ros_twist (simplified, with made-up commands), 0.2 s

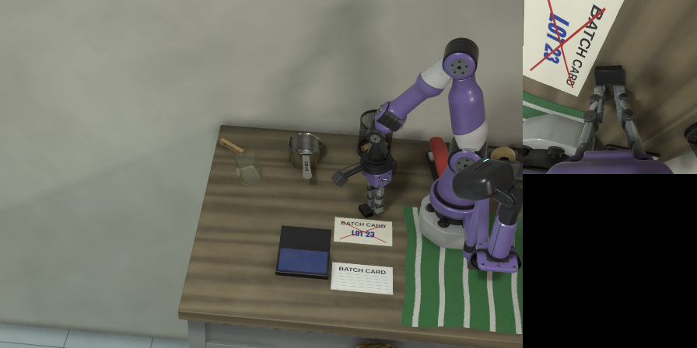R 170 -31 18, -9 -1 -100, 52 -85 -4, 13. Camera 295 1417 1358, 7 -75 -66, -99 -11 1

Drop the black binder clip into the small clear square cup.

twist: {linear: {x: 0.001, y: -0.002, z: 0.022}, angular: {x: 0.00, y: 0.00, z: 0.02}}
gripper: {position: 0.009}
